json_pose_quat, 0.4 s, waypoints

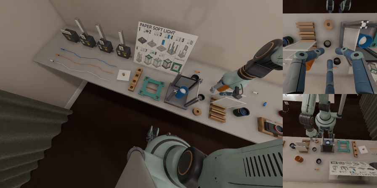R 376 -86 222, -3 -2 -100, 49 87 -3, 34, tips 0 -25 146, 22 13 146, -22 12 146. Base. Camera 24 231 702, 34 13 -93, 37 -93 0
{"arm": {"position": [0.376, -0.086, 0.222], "rotation": [0.013, -0.254, -0.967, 0.014], "gripper": 0.034, "thumb": [0.000, -0.025, 0.146], "index": [0.022, 0.013, 0.146], "middle": [-0.022, 0.012, 0.146]}, "base": [0.000, 0.000, 0.000]}

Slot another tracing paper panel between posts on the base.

{"arm": {"position": [0.386, -0.152, 0.221], "rotation": [0.007, -0.486, -0.874, 0.007], "middle": [-0.021, 0.012, 0.146]}}
